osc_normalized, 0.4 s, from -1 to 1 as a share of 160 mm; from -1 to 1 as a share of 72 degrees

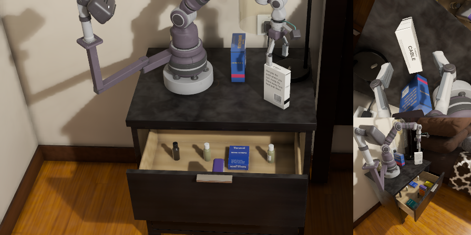R 298 121 425, 0 0 -100, 8 -100 0, 61. Camera 1364 -988 1397, -66 44 -61, 61 79 -8

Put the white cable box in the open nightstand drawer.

[-0.001, 0.005, -0.005, 0.000, 0.000, 0.000, -0.33]
